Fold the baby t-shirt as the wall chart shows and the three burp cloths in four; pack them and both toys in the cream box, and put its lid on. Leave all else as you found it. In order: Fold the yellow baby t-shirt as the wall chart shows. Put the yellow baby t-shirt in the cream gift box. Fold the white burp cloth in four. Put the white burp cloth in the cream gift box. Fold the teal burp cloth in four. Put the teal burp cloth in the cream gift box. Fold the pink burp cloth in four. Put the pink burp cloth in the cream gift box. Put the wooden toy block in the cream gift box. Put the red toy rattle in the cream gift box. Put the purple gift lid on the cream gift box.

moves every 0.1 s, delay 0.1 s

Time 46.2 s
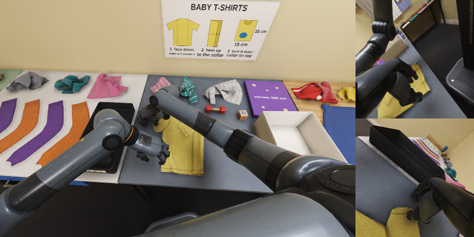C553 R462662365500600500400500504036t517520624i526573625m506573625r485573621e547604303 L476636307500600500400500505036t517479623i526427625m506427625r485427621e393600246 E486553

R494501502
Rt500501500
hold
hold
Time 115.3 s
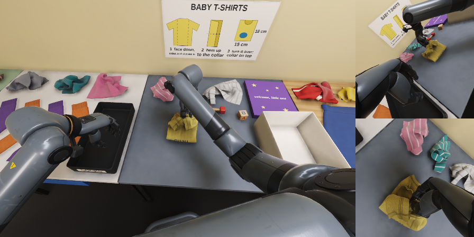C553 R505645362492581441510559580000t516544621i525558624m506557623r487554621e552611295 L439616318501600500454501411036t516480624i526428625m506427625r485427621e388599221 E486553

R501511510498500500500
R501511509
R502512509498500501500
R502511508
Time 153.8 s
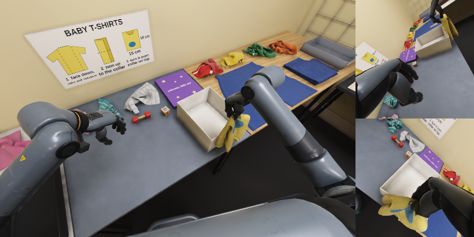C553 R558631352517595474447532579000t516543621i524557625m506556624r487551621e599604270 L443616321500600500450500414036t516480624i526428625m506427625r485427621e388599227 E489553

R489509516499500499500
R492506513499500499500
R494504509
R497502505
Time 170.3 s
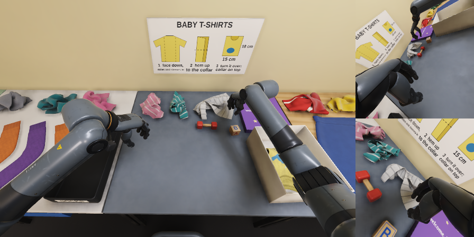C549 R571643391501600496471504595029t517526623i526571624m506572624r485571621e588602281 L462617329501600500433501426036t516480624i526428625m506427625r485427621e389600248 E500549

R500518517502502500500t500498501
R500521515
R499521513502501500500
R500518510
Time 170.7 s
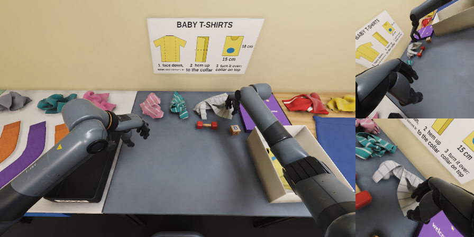C549 R570651398500600498473502596032t517523624i526571625m506571624r485571621e583600287 L462617329501600500433501426036t516480624i526428625m506427625r485427621e389600248 E500549

R500513506501501500500
R500507503501501500500
hold
hold
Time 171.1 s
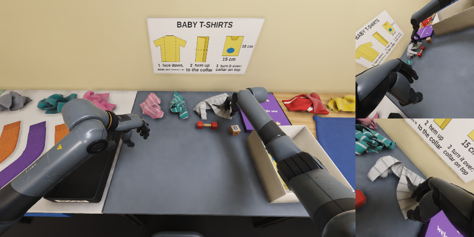C549 R570656401500600500474500597032t517523624i526571625m506571624r485571621e579599289 L462617329501600500433501426036t516480624i526428625m506427625r485427621e389600248 E500549

R500501500
R501505501
R501508502
R501510502
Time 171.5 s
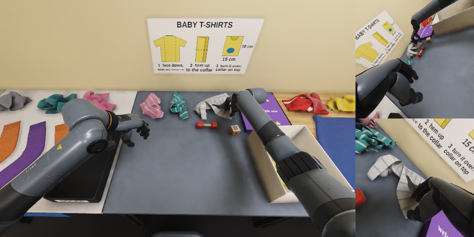C549 R571658401500600500474500597032t517523624i526571625m506571624r485571621e579599290 L462617329501600500433501426036t516480624i526428625m506427625r485427621e389600248 E500549

R501509502499500500500
R502506501
hold
hold
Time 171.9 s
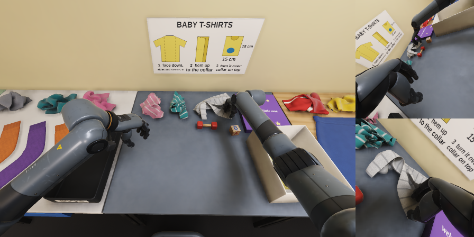C549 R571661402500600499474501597032t517523624i526571625m506571624r485571621e577598292 L462617329501600500433501426036t516480624i526428625m506427625r485427621e389600248 E500549

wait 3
R500501500
R500502500
R499503500
R499503500
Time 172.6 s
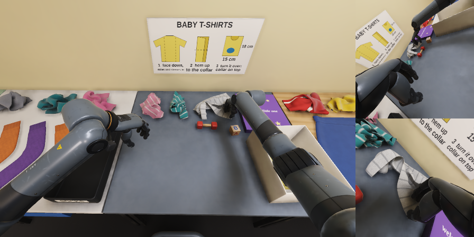C549 R571661402500600499474501597032t517523624i526571625m506571624r485571621e577598292 L462617329501600500433501426036t516480624i526428625m506427625r485427621e389600248 E500549

R500503500
hold
R500504499
Rt500502500i500498500m500498501r500498500
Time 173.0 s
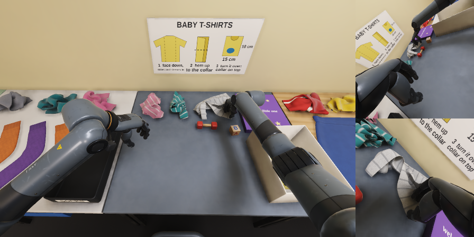C549 R571662402500600500474501597032t517523624i526570625m506571624r485571621e577597292 L462617329501600500433501426036t516480624i526428625m506427625r485427621e389600249 E500549

Rt500505499i500497499m500499500r501494500
Rt501513497i499492498m500497499
Rt501517496i499490498m500496499r500495500
R500504499t501516496i499491498m500496499
Rt502519493i499489497m500493498r500498500
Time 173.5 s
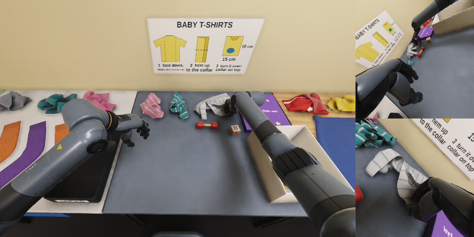C549 R571662402500600499474501597015t518534621i525563623m506568624r486565621e576597292 L462617329501600500433501426036t516480624i526428625m506427625r485427621e389600248 E500549

Rt501510497i499493498m500495499r500497500
R500503499t500501500i500497500m500498500r500497500
Rt500497501i500498500m500500501r500496500
R500504499t500495502i500499500
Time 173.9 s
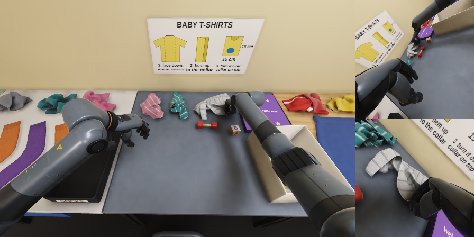C549 R571662402500600499474501597000t518543619i525559623m506562622r486562621e576597292 L462617329501600500433501426036t516480624i526428625m506427625r485427621e389600248 E500549

Rt500495502i500500501r500498500
R501504499t499495502i500502501m500501501r500500499
Rt499492503i500504502m500500502r500503500
Rt500497501i500503501m500502501r500499500
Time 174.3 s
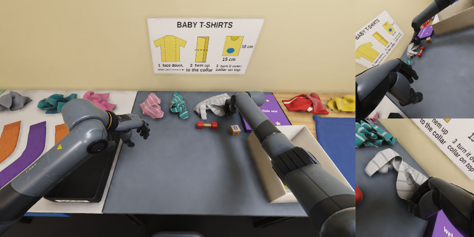C549 R571662402500600500474500597007t517537622i525558623m506562624r486560621e576597293 L462617329501600500433501426036t516480624i526428625m506427625r485427621e389600249 E500549

Rt500505499i500499500m500499500
Rt501509498i500496499r500497500
Rt501509498m500498500
Rt502514495i499492498m500496499r500499500
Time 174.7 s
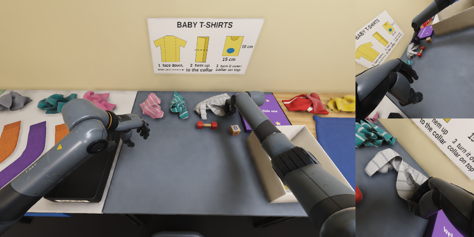C549 R571662402500600500474500597002t518541621i524557623m506561623r486558621e576597293 L462617329501600500433501426036t516480624i526428625m506427625r485427621e389600249 E500549

Rt502519492i499489496m500494498r500498500
Rt503523488i499486494m500493497
Rt503523488i499485494m500494498r500498500
Rt504523488i499484494m500494498
Rr500499500
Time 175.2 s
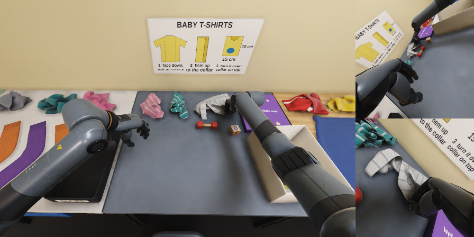C549 R571662403500600500474500597000t516544621i524557624m506557623r487555621e576597293 L462617329501600500433501426036t516480624i526428625m506427625r485427621e389600249 E500549

Rt504523488i499483493m500493497r500499500
Rt504524488r500498500
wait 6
R501501498
R500497498
R500491499500500501500
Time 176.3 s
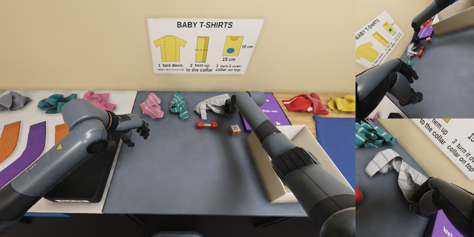C549 R571662402500600499474501597000t516544621i524557624m506558623r487553621e577597292 L462617329501600500433501426036t516480624i526428625m506427625r485427621e389600249 E500549

R499484499
R499480499
R498479499
R496479499
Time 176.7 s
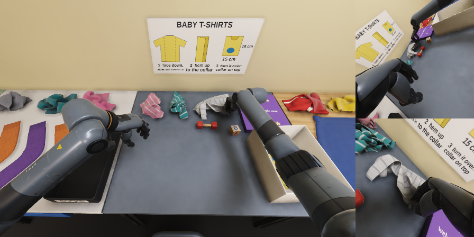C549 R571656402500600500474500597000t516545621i524557624m506558623r487553621e579598290 L462617329501600500433501426036t516480624i526428625m506427625r485427621e389600248 E500549

R495479499
R494480499
R494483499
R495488500
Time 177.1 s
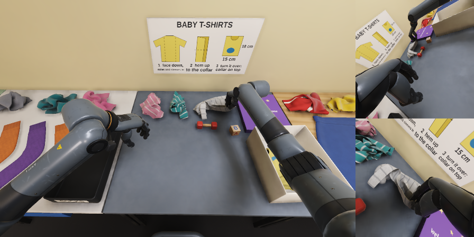C549 R568647401499600500474500597000t516545621i524557624m506558623r487553621e581598289 L462617329501600500433500426036t516480624i526428625m506427625r485427621e389600248 E500549

R496492500
R498496500
hold
hold
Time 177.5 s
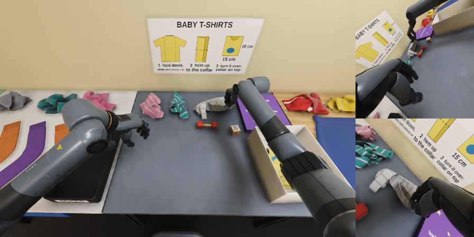C549 R567643401500600499474500597000t516545621i524557624m506558623r487553621e581598289 L462617329501600500433500426036t516480624i526428625m506427625r485427621e389600248 E500549

hold
hold
R498495500501500500500
R496489501502500500500
R494482501503500500500
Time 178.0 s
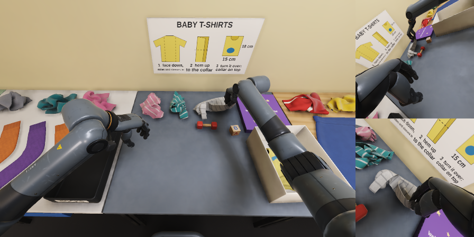C549 R566642401499600500474499597000t516545621i524557624m506558623r487553621e581598289 L462617329501600500433500426036t516480624i526428625m506427625r485427621e389600248 E500549

R492476501503500501500
R491471501504500501500
R490468501505500501500
R489466501505500501500
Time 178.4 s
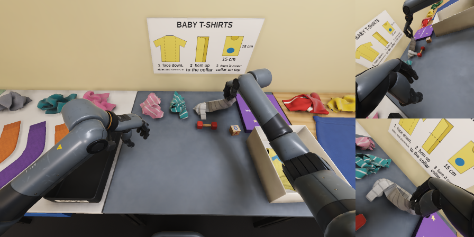C549 R562629402498600507474493596000t516545621i524557624m506558623r487553621e583598289 L462617329501600500433500426036t516480624i526428625m506427625r485427621e389600248 E500549

R489466500504500501500
R489466500505500501500
R490466500505500501500
R490466500505500502500
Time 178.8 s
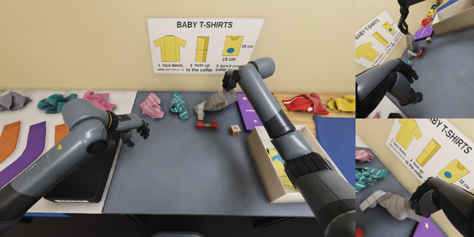C549 R558617402497599513474486596000t516545621i524557624m506557623r487553621e583597289 L462617329501600500433500426036t516480624i526428625m506427625r485427621e389600248 E500549

R490466499505500502500
R490465499505500501500m500493497
R491464499505500501500
R491462498505500501500
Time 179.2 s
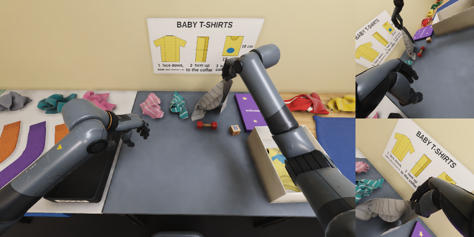C549 R554601402495598521475478594000t516544621i524557624m506557623r487553621e583596290 L462617329501600500433500426036t516480624i526428625m506427625r485427621e389600248 E500549

R492460497505500502500
R492458497505500502500
R492458496505500502500
R492460495505500501500
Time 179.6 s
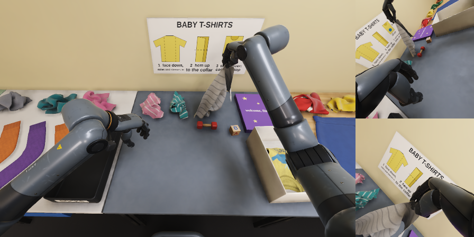C549 R550584401492596528476471592000t516544621i524557624m506557623r487553621e583593293 L462617329501600500433500426036t516480624i526428625m506427625r485427621e389600248 E500549

R492462494506500501500
R492465494506500501500
R492470493505500501500
R491477492505499502500
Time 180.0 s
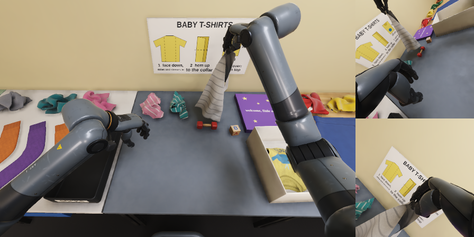C549 R547568399491593536476463590000t516544621i524557624m506557623r487553621e583589295 L462617329501600500433500426036t516480624i526428625m506427625r485427621e389600248 E500549

R489483491505499502500t505524487
R486488487503499501500
R484491482501498500500
R483493476500497500500
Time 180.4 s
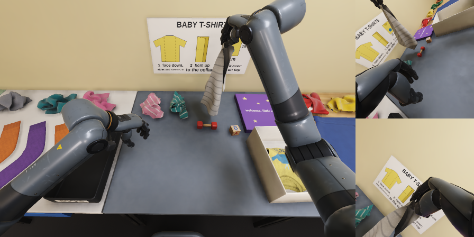C549 R542561394489590541476457587000t516544621i524557624m506557623r487553621e582589296 L462617329501600500433500426036t516480624i526428625m506427625r485427621e389600248 E500549

R481494470499497500500
R480494466499497500500
R479495464500497500500
R479497465500497500500
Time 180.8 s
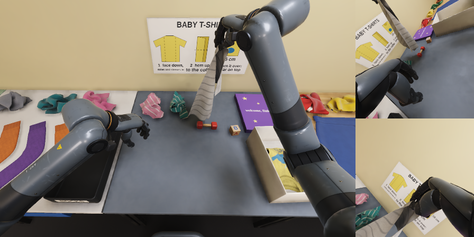C549 R533558381487590541472457586000t516544621i524557624m506557623r487553621e582592294 L462617329501600500433500426036t516480624i526428625m506427625r485427621e389600248 E500549

R479498466499497500500
R479499468499497500500
R480501470499497500500
R480503471500497500500
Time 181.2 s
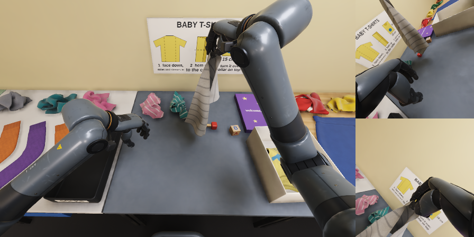C549 R523558365485591540468457585000t516544621i524557624m506557623r487553621e580596291 L462617329501600500433500426036t516480624i526428625m506427625r485427621e389600248 E500549

R480504471500497500500
R480505472499497500500
R480506472499497500500
R482507475500497500500
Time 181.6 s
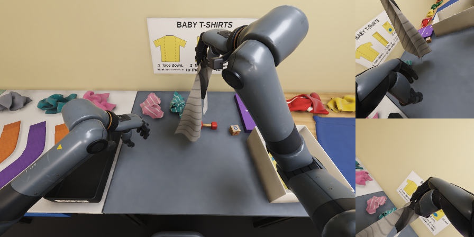C549 R516559354484591539465458583000t516544621i524557624m506557623r487553621e579599290 L462617329501600500433500426036t516480624i526428625m506427625r485427621e389600248 E500549

R484507478500497500500
R488506483
R492504489
R496502495499499500500
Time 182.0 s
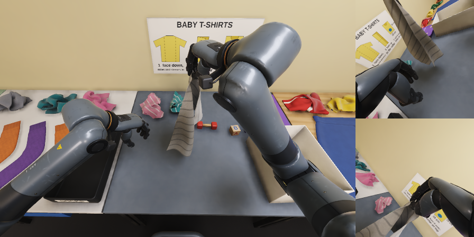C549 R509562345482590539462457582000t516544621i524557624m506557623r487553621e577602288 L462617329501600500433501426036t516480624i526428625m506427625r485427621e389600248 E500549

hold
R500500500
hold
hold
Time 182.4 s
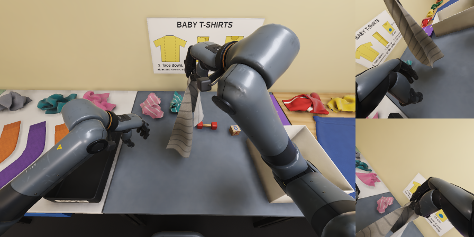C549 R509562345482591538462458582000t516544621i524557624m506557623r487553621e577602288 L462617329501600500433500426036t516480624i526428625m506427625r485427621e389600248 E500549

hold
hold
hold
hold
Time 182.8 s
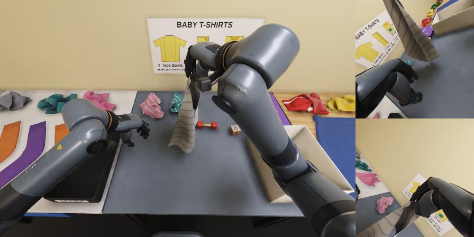C549 R509562345482591538462458582000t516544621i524557624m506557623r487553621e577602288 L462617329501600500433501426036t516480624i526428625m506427625r485427621e389600248 E500549

hold
R500500500501500500500
hold
hold
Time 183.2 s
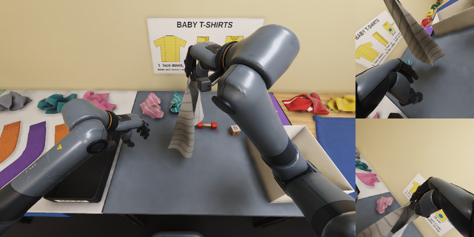C549 R509562345482591539462457582000t516544621i524557624m506557623r487553621e577602288 L462617329501600500433501426036t516480624i526428625m506427625r485427621e389600248 E500549

hold
hold
hold
hold
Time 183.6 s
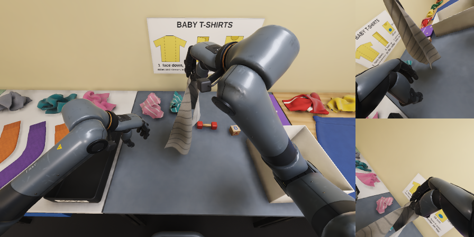C549 R509562345482590539462457582000t516544621i524557624m506557623r487553621e577602288 L462617329501600500433501426036t516480624i526428625m506427625r485427621e389600248 E500549

hold
hold
hold
hold
